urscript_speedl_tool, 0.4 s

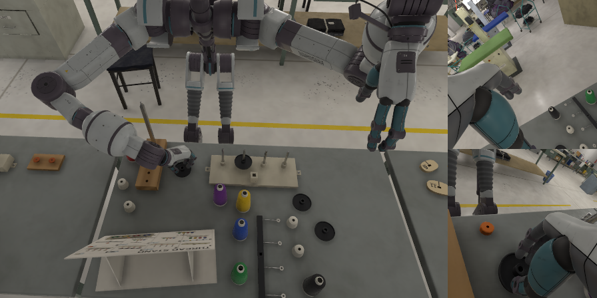R -181 1059 662, 0 100 1, 80 -1 60, 33, tips 21 31 153, 34 85 155, 9 85 155. L 329 482 429, 0 100 0, 5 0 100, 119, tips 21 14 152, 30 -130 154, 6 -130 154. Base. Camera 1850, 0 81 58, 100 0 0

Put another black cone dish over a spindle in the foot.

speedl(in_tool([0.000, 0.000, 0.018, 0.00, 0.00, 0.00]), a=5) # right
rq_move(184) # right
set_thumb([0.000, 0.000, 0.000]) # right
set_index([0.000, 0.000, 0.000]) # right
set_middle([0.000, 0.000, 0.000]) # right
speedl(in_tool([0.000, 0.000, 0.000, 0.00, 0.00, 0.00]), a=5) # left
rq_move(0) # left
set_thumb([0.000, 0.000, 0.000]) # left
set_index([0.000, 0.000, 0.000]) # left
set_middle([0.000, 0.000, 0.000]) # left
set_base([0.000, 0.000, 0.000])
